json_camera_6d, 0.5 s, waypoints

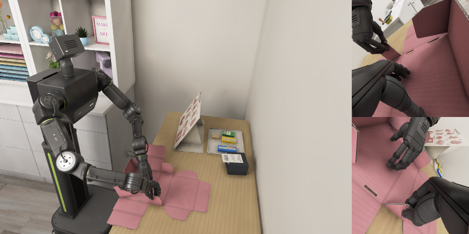R -111 385 1175, 26 88 39, 34 -46 82, 0, tips 13 30 104, 18 39 104, 4 41 103, -11 41 103, -23 42 92. L -175 346 1319, 2 85 53, -33 -49 81, 81, tips 13 10 103, 18 -89 104, 3 -90 105, -10 -90 102, -23 -87 86. Base. Camera 979, 3 -87 -50
{"right": {"position": [-0.111, 0.385, 1.175], "rotation": [-0.905, 0.081, 0.418, 0.339, -0.459, 0.822], "gripper": 0.000, "thumb": [0.013, 0.030, 0.104], "index": [0.018, 0.039, 0.104], "middle": [0.004, 0.041, 0.103], "ring": [-0.011, 0.041, 0.103], "little": [-0.023, 0.042, 0.092]}, "left": {"position": [-0.175, 0.346, 1.319], "rotation": [-0.945, 0.188, -0.266, -0.325, -0.494, 0.807], "gripper": 0.081, "thumb": [0.013, 0.010, 0.103], "index": [0.018, -0.089, 0.104], "middle": [0.003, -0.090, 0.105], "ring": [-0.010, -0.090, 0.102], "little": [-0.023, -0.087, 0.086]}, "base": [0.000, 0.000, 0.000]}

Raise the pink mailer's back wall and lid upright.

{"right": {"position": [-0.117, 0.383, 1.176], "rotation": [-0.904, 0.079, 0.419, 0.341, -0.458, 0.821], "gripper": 0.001, "thumb": [0.017, 0.059, 0.089], "index": [0.015, 0.021, 0.095], "middle": [0.004, 0.038, 0.102], "ring": [-0.010, 0.036, 0.101], "little": [-0.023, 0.041, 0.092]}, "left": {"position": [-0.175, 0.362, 1.328], "rotation": [-0.947, 0.184, -0.263, -0.321, -0.492, 0.810], "gripper": 0.080, "thumb": [0.013, 0.011, 0.103], "index": [0.018, -0.089, 0.105], "middle": [0.003, -0.090, 0.105], "ring": [-0.010, -0.090, 0.102], "little": [-0.024, -0.088, 0.085]}, "base": [0.000, 0.000, 0.000]}
